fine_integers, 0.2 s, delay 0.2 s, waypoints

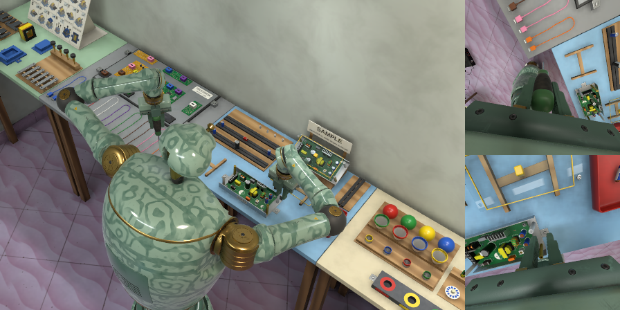R 495 -116 85, 1 0 -100, -7 -100 0, 17. L 338 357 257, 0 -1 -100, 79 -61 0, 29. Base. Camera -539 -695 1602, 52 41 -75, 64 -77 2
49544,-11566,8542,-31396,1022,-102,1653,33781,35703,25675,28167,13782,-107,2888,0,0,0

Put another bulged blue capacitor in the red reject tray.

47423,-6771,6068,-31373,-127,-16,1653,33805,35684,25718,28159,13779,-103,1907,38,-10,0
